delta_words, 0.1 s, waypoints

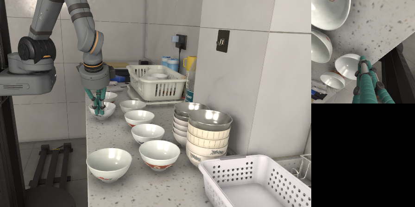R -205 339 911, 0 93 37, 3 37 -93, 8. Camera 394, 1 31 95, 100 -5 0

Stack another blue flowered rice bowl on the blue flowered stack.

R left 1 up 18 away 15 tipaway 0 close 8
